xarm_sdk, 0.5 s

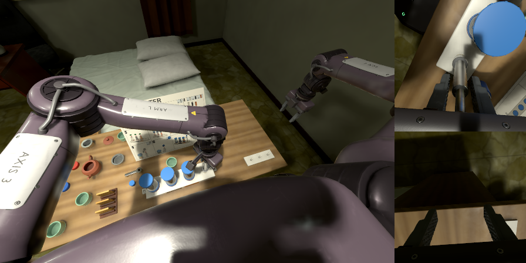R 413 -615 929, 0 0 -100, -100 0 0, 66. L 307 -126 916, 0 0 -100, 91 42 0, 29. Base. Camera 122 -26 1482, 51 -17 -84, -31 -95 0
right.set_servo_cartesian([413.5, -614.7, 928.5, -180.0, 0.0, -89.8])
right.set_gripper_position(509)
left.set_servo_cartesian([307.0, -126.3, 916.1, 180.0, 0.0, 114.8])
left.set_gripper_position(225)
base.move(0.0, 0.0, 0.0)

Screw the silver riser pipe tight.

right.set_servo_cartesian([413.5, -614.8, 928.8, -179.9, -0.1, -89.8])
left.set_servo_cartesian([306.6, -125.8, 916.2, 179.9, -0.1, 156.8])
left.set_gripper_position(93)
base.move(0.0, 0.1, 0.0)
